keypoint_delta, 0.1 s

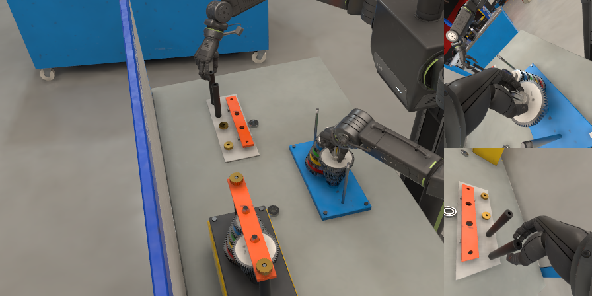R -109 916 1300, 0 100 0, -54 0 -84, 32, tips 12 17 105, 20 62 106, 5 61 106, -9 34 56, -18 33 50. L 235 908 890, 0 100 0, 21 0 -98, 22, tips 11 -21 104, 20 -55 105, 5 -56 105, -8 -36 47, -18 -35 43. Base. Camera 1047, -6 70 72, 100 8 0

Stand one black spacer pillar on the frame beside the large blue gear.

R499500500488500481513500519t500512500i500487500m500489500r500500500l499500499 L500495500501501496499501504t500500500i500498500m500499500r500500500l500500500 B500500500
